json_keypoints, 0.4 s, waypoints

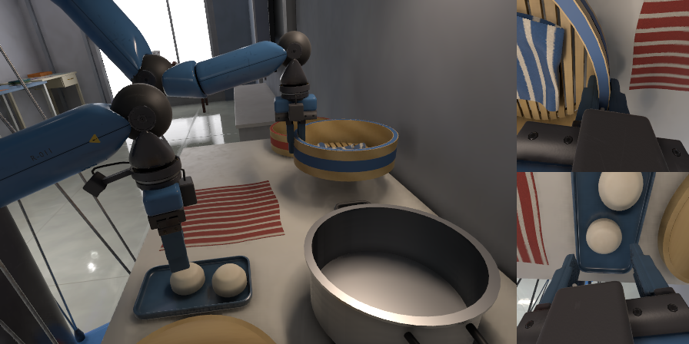R 355 -124 84, 0 0 -100, 32 -95 0, 68. L 590 181 126, -1 0 -100, -100 6 1, 14. Base. Camera 512 -518 390, -3 91 -42, 100 -1 -9
{"right": {"points": [355.5, -123.6, 204.3, 341.5, -82.0, 84.2, 369.4, -165.6, 84.3]}, "left": {"points": [591.1, 180.7, 245.7, 573.2, 182.0, 125.9, 607.1, 180.0, 125.6]}, "base": [0.0, 0.0, 0.000]}

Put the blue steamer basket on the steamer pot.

{"right": {"points": [355.5, -123.6, 204.1, 341.5, -81.9, 84.1, 369.4, -165.6, 84.2]}, "left": {"points": [586.2, 102.9, 287.0, 576.3, 104.4, 167.0, 595.9, 100.4, 167.0]}, "base": [0.1, -0.1, 0.000]}
